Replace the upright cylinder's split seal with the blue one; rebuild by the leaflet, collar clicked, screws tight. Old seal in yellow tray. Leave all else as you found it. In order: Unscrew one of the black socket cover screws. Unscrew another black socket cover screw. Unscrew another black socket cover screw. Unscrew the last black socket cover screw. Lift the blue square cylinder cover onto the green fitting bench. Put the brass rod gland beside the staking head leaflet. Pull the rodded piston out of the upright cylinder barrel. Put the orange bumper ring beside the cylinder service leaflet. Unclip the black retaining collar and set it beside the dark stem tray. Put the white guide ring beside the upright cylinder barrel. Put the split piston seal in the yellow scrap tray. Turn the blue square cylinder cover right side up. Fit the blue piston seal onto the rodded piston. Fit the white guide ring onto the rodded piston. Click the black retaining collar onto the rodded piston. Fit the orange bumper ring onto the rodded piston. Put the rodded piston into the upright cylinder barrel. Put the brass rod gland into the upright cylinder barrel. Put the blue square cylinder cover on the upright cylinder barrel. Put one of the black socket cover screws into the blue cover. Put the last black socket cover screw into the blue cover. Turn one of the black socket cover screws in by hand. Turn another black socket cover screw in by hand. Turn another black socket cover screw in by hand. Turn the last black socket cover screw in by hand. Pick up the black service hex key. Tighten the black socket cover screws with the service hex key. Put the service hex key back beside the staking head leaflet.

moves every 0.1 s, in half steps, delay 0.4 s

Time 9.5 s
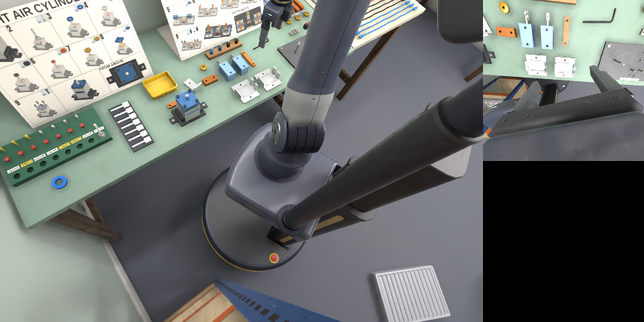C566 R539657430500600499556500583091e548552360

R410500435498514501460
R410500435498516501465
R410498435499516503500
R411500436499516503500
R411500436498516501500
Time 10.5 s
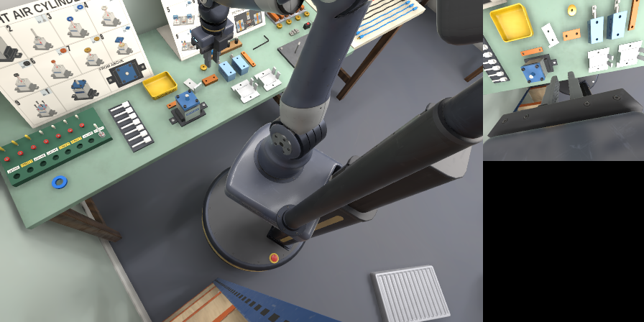C566 R491657395501600500578499563020e540549346

R491502494
R496500498
hold
R500500500
hold
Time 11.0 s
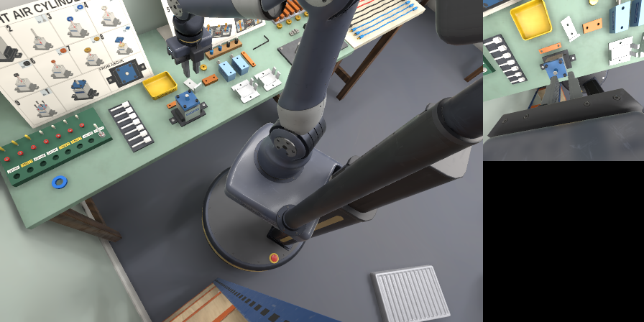C566 R481658388500600500581500558020e536550346

hold
R498520501
R495542503
R493572507500502500500
R493590507
R495576503
R500548500
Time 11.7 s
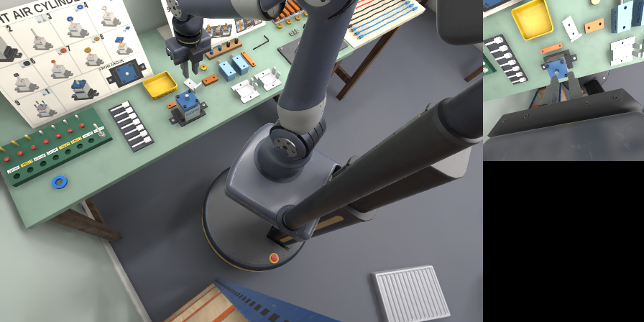C566 R480661388500600500581500558020e533551348

R502524499
R503512501
hold
hold
hold
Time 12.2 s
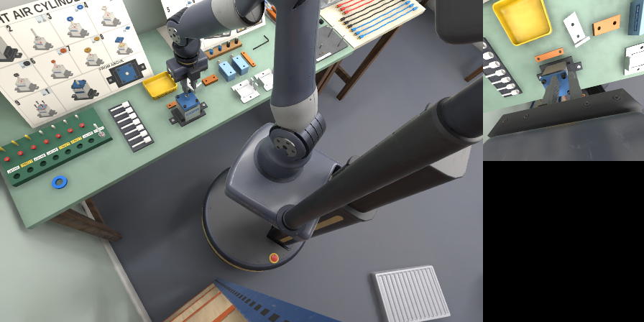C566 R479678389500600500582500558020e523555356

R500500500
hold
R500502500
R502504499
R502504499
R502504499
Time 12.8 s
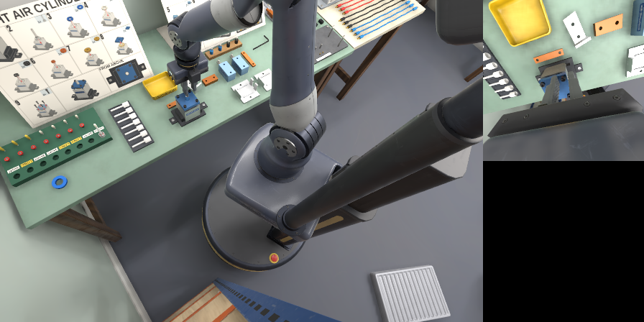C566 R479680389500600500582500558020e522556357

R502500499
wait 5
R500498500500498500500
R502496499500498500480
hold
hold
R501500502
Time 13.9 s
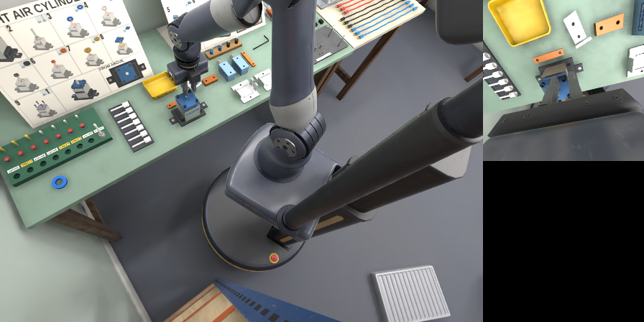C566 R479680389500600500581500558020e522556357

R501500502500492500500
R501500502502456499500
R501500502502418499500
R501500502500398500500
R501500502500402500510
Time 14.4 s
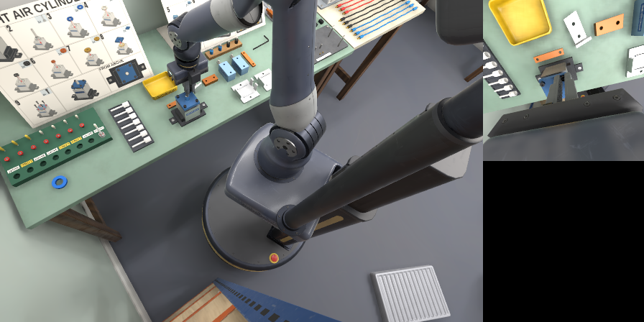C566 R479680389500600500580500560008e522556356

R501500502502438499504
R501502502502478499500
R500502500500496500500
hold
R491498497
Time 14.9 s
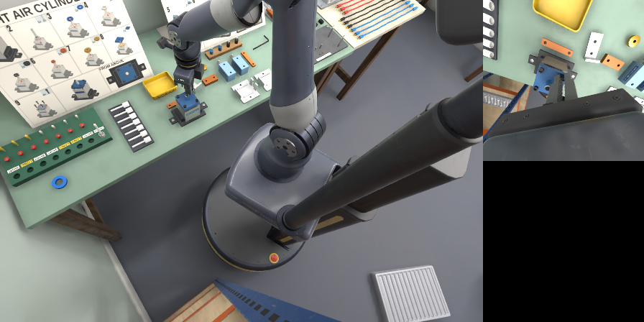C566 R479680389500600500518500598016e522556356

R482498495
R489498505
R500500514
R523500509
R538500499
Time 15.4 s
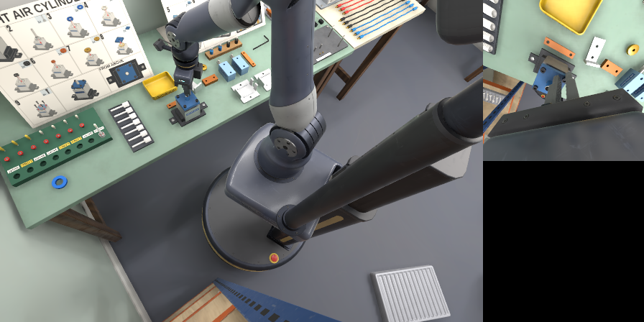C566 R477680389500600500516500599013e521556357

R531500492
R508500487
R483500492
R465500501
R473500510
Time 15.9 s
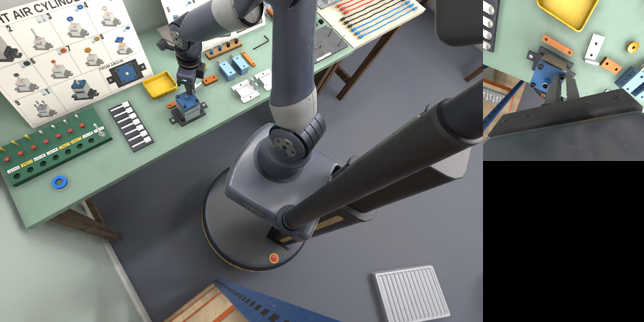C566 R481680389500600500516500599012e523555356

R495498515
R523498509
R536498500
R529500493
R510500486
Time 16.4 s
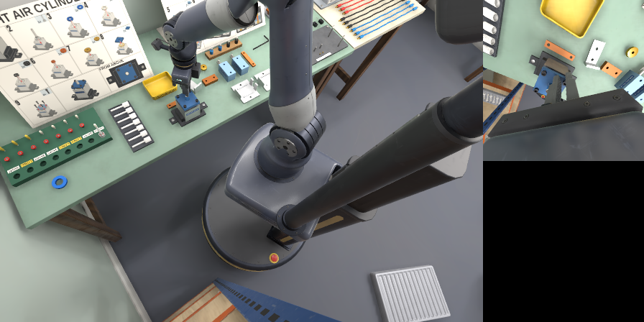C566 R476680390500600500516500599013e521556357

R483500492
R465498501
R470498510
R494500516
R523500509
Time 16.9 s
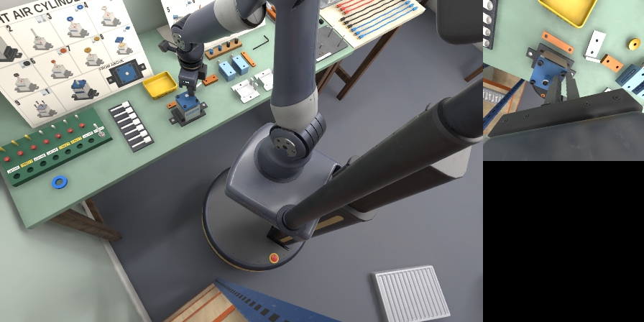C566 R480680388500600500516500599013e523555356

R538500499
R531500492
R508500487
R481498493
R465498501
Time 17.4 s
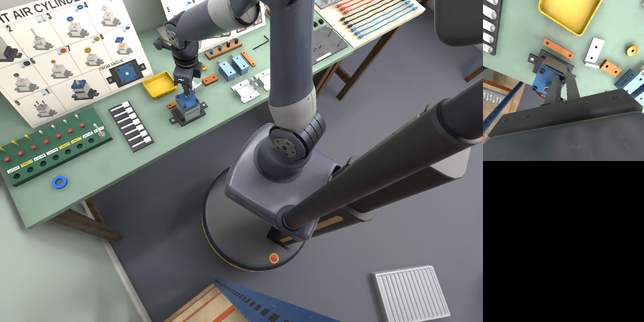C566 R480680389500600500516500599013e522556357

R473500510
R495500515
R521500510
R538500499
R531498492
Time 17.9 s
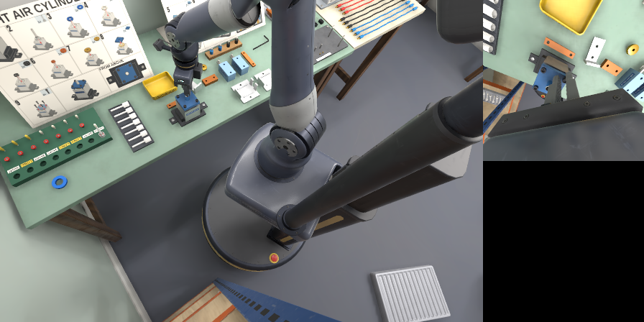C566 R476680389500600500516500599012e521556357

R510498486
R481500493
R465500501
R472500509
R494500516
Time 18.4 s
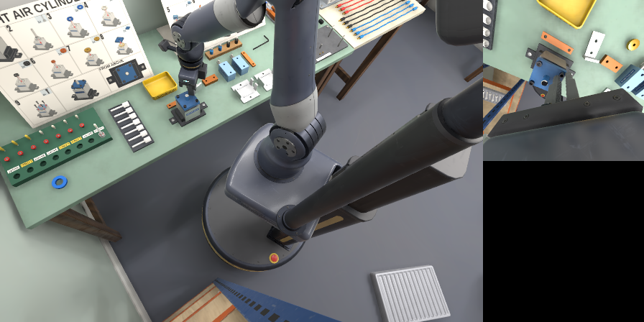C566 R481680388500600500516500599013e523555356

R521500510
R538498499
R532498491
R510498486
R481500493
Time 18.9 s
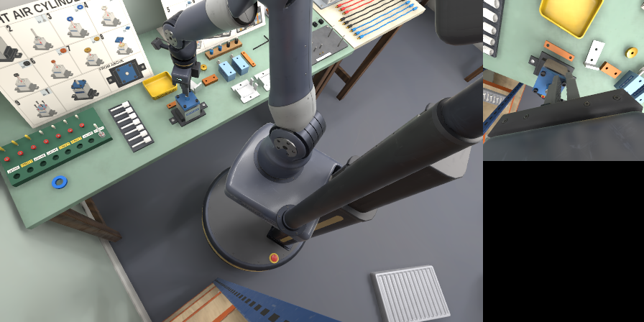C566 R477680390500600499516500599013e521556357

R465500501
R470500510
R494500516
R521500510
R538500499
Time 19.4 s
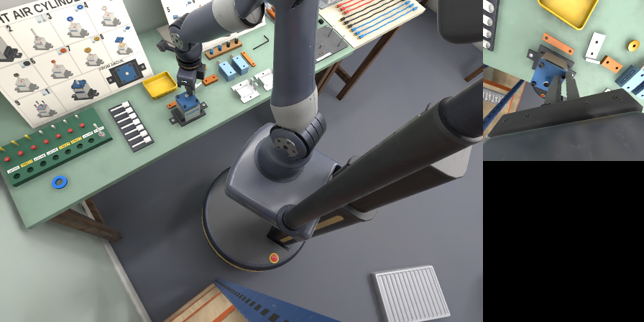C566 R478680389501600500516499599013e521556356

R532500491
R510498486
R480498491
R465500501
R475500509
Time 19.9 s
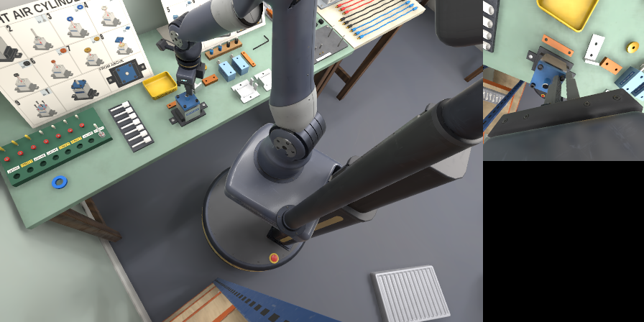C566 R481680389500600500516500599012e523555356

R498500516
R523500509
R536500500
R528500491
R506500487
